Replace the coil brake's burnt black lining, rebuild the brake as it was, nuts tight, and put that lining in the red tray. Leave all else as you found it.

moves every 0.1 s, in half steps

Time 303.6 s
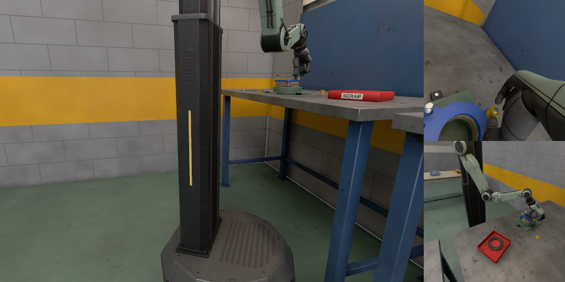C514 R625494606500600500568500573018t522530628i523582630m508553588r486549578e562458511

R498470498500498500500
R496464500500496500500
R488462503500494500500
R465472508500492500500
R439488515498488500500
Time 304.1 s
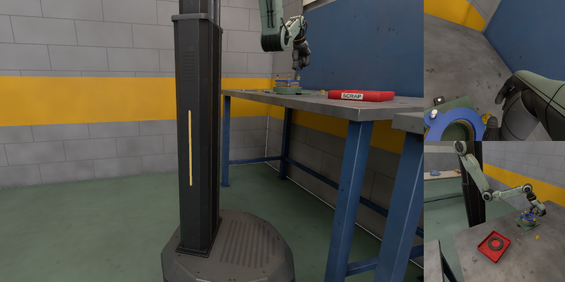C514 R621485607500600501565499576018t522531628i523582630m508553589r486548579e562457512

R420506519498486500500
R408518523500488500500
R404524523500488500500
R404524523500486500500
R402524525500486502500
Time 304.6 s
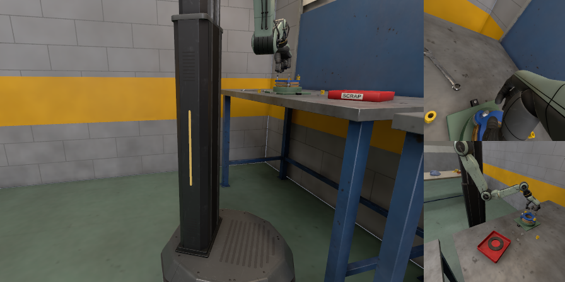C514 R596490613501600500555500584018t522531628i523582630m508553589r486548579e552460510

R404526525500488502500
R412538522500486502500
R424552519500484502500
R445560512500486500500
R468560506502490500500
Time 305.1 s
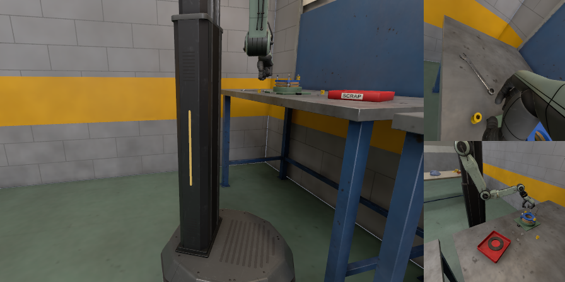C514 R573502619501600499543500590018t522531628i523582630m508553589r486548579e545462508

R486552502502492502500
R496540500502494502500
R500522500
R500506500500500500500
hold
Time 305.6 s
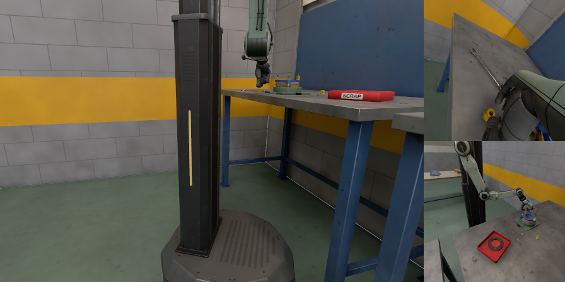C514 R571511619500600500539500592018t522531628i523582630m508553589r486548579e544463506

hold
R500510498
R502518498
R502520498
R500516500
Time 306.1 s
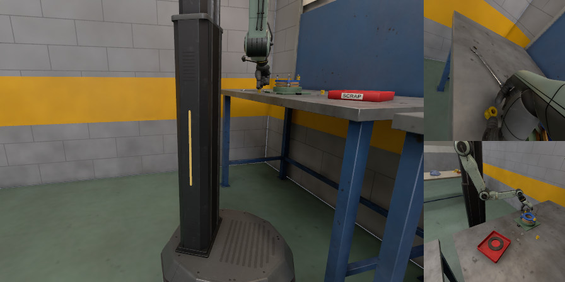C514 R572514619500600500539500592018t522531628i523582630m508553589r486548579e544463506

R500514500
R500512500
R500508500
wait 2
Rt500502500i500499500
Rt500505500i500495500
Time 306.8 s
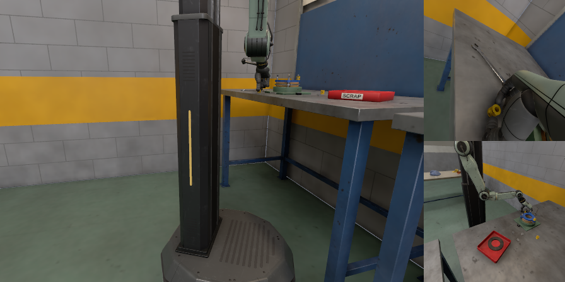C514 R571517619500600500539500592017t522531628i523582630m508553589r486548579e544463506

hold
Ri500495500
Rt500502500i500495500
Ri500495500
Rt500502500i500495500
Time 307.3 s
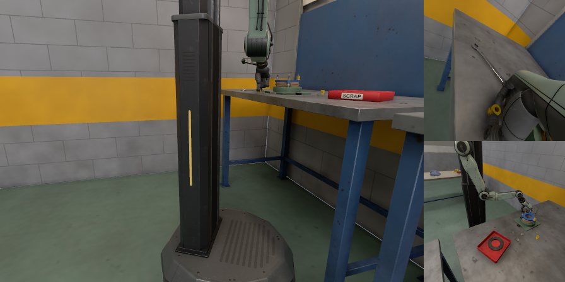C514 R571517619500600500539500592008t522536629i524574631m508553589r486548579e544463505

Rt500499500i500499500
Rt501502498i501498498m500500498r500500498
Rt501505497i501495497m500500496r500500496
Rt501506497
R500492500t501507498i501493497m500500496r500500496
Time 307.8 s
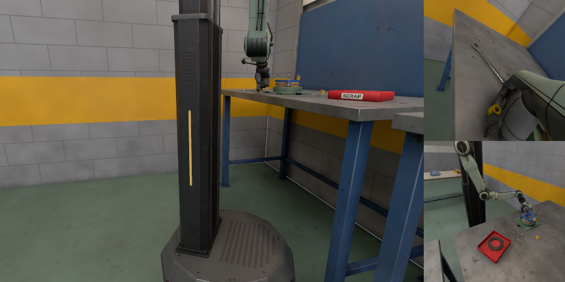C514 R571517619500600500539500592006t523537627i524573630m508553586r487548576e544463505

R500484500t500506499m500500496r500500497
R500480500m500500496r500500497
R502476500m500500496r500501497
R508466497500502500500m500500496r500501497
R516454496500504500500
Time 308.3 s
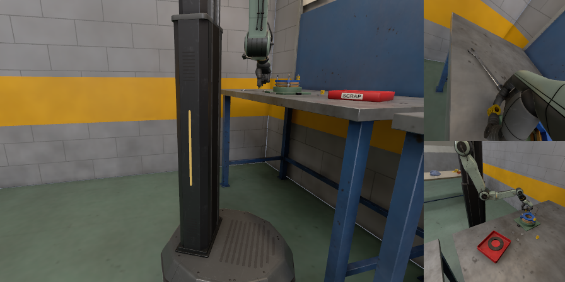C514 R573509618500600500540500592006t522537628i524572630m508553579r486549571e544463506

R529442493500506500500m500500497r500501497
R541434491500506500500
R549428488498506500500m500501498r500501498
R555422486498508500500
R555420488500508500500
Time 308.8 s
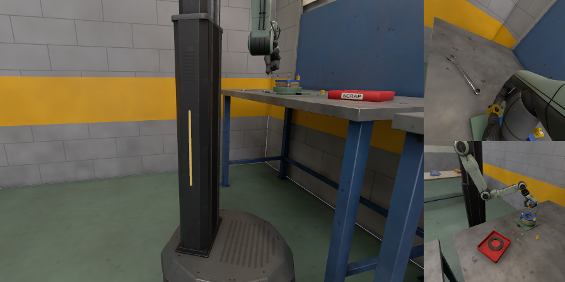C514 R585489616500600501546499589007t522537628i524572630m508554576r486551568e549461509

R555428488500508500500
R551458486498510500500
R545492489498510500500
R527518493500508500500
R510532497500506500500
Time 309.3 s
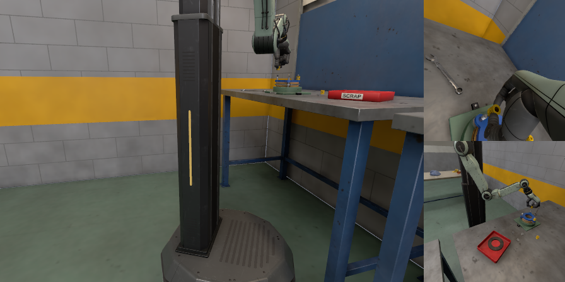C514 R597484613500600500553500585007t522537628i524572630m508554576r486551568e553459512

R500530500
R498522500
hold
hold
R500500500
hold
